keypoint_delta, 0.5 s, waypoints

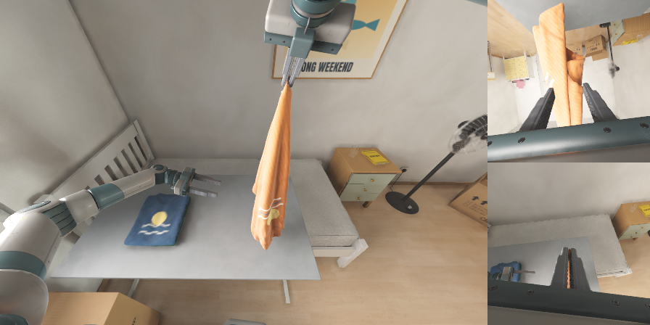R 112 107 445, 6 75 66, 97 12 -23, 5. L -122 565 481, 96 26 -9, 10 0 100, 59. Base. Camera 921, 0 65 76, 100 0 0

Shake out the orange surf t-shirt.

R500500500504500499496499501
